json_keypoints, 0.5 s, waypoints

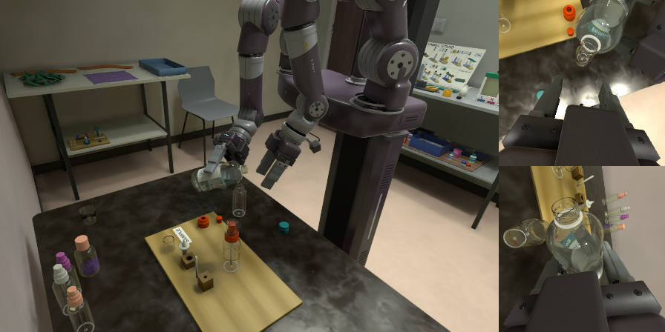R 438 58 111, 68 53 -51, 54 11 84, 62. L 321 114 118, 44 -13 -89, -27 -96 0, 62. Base. Camera 673 730 537, -39 -79 -48, -91 42 4
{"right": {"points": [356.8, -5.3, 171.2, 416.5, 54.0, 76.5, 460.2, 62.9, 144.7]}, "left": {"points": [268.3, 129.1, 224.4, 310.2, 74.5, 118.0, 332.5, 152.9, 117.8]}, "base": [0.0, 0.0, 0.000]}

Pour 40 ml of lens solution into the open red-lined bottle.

{"right": {"points": [354.4, -3.7, 172.1, 420.3, 53.2, 81.6, 457.2, 63.1, 144.9]}, "left": {"points": [268.3, 129.0, 224.4, 310.4, 74.3, 118.1, 332.6, 152.8, 117.8]}, "base": [0.0, 0.2, 0.000]}
